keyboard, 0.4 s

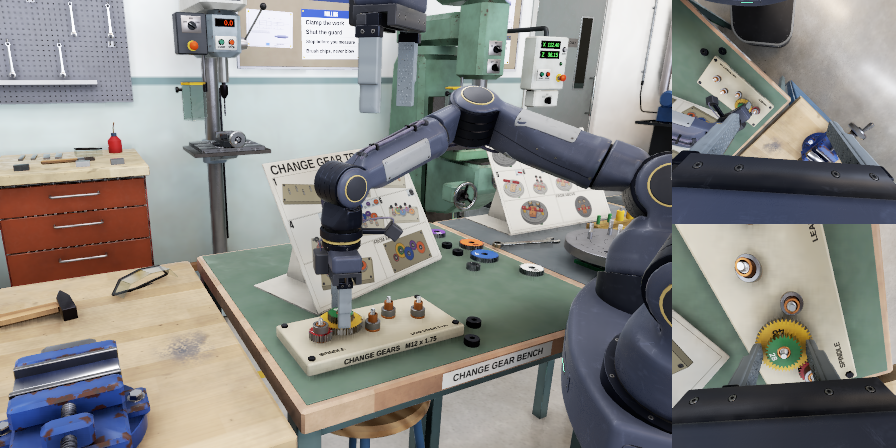R 12 398 801, 0 100 0, 17 0 -99, 54. L 61 32 601, 0 100 0, -42 0 -91, 110. Base. Camera 449, 0 29 96, 100 -1 0

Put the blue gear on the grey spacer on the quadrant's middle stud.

R> d18 r36 w20 q2 z30
